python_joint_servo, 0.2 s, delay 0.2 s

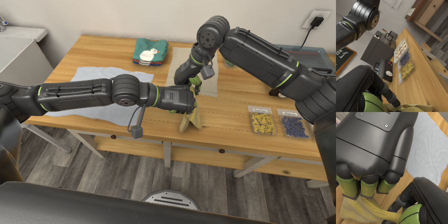R joints 76 18 -73 87 80 -86 -26, 485 -21 990, 5 -36 -93, 0 93 -36, 0, tips 15 30 124, 17 46 124, 6 45 63, -10 43 56, -22 41 51. L joints 63 45 -80 125 60 -32 -11, 402 -17 993, 34 -34 -87, 0 93 -37, 3, tips 14 -27 124, 18 -44 123, 6 -45 64, -10 -43 57, -22 -42 52. Torso joints 470. Base. Head 8 56. Camera 106 10 1427, 55 8 -83, 14 -99 0
right.servo_j([1.328, 0.320, -1.268, 1.523, 1.391, -1.508, -0.447])
right.gripper.move(0.000)
right.move_thumb(0.015, 0.030, 0.124)
right.move_index(0.017, 0.046, 0.124)
right.move_middle(0.006, 0.045, 0.063)
right.move_ring(-0.010, 0.043, 0.056)
right.move_little(-0.022, 0.041, 0.051)
left.servo_j([1.105, 0.789, -1.393, 2.177, 1.041, -0.555, -0.187])
left.gripper.move(0.003)
left.move_thumb(0.014, -0.027, 0.124)
left.move_index(0.018, -0.044, 0.123)
left.move_middle(0.006, -0.045, 0.064)
left.move_ring(-0.010, -0.043, 0.057)
left.move_little(-0.022, -0.042, 0.052)
torso.move(0.470)
base.move(0.000, 0.000, 0.000)
head.move(0.140, 0.977)

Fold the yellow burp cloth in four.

right.servo_j([1.328, 0.195, -1.354, 1.413, 1.336, -1.483, -0.418])
right.move_thumb(0.017, 0.047, 0.119)
right.move_index(0.021, 0.031, 0.117)
right.move_ring(-0.010, 0.042, 0.056)
left.servo_j([1.067, 0.916, -1.481, 2.139, 1.224, -0.335, -0.445])
left.gripper.move(0.000)
left.move_thumb(0.016, -0.033, 0.123)
left.move_index(0.019, -0.040, 0.121)
left.move_middle(0.006, -0.044, 0.063)
left.move_ring(-0.011, -0.042, 0.056)
left.move_little(-0.021, -0.041, 0.051)
head.move(0.139, 0.976)
